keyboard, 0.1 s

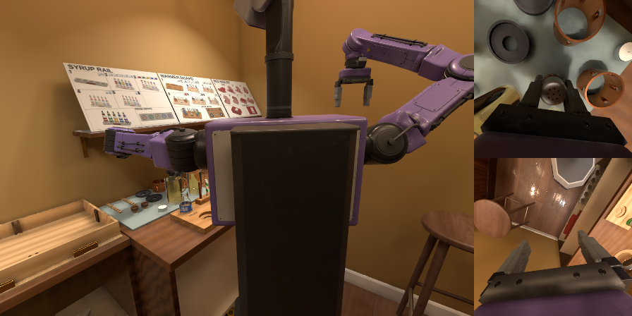R 437 3 828, 0 100 0, -100 0 7, 94. L -336 374 1027, -20 98 6, 30 0 95, 42. Base. Camera 428, -1 23 97, 100 4 0

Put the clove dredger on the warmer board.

L> d1 r7 s1 x14
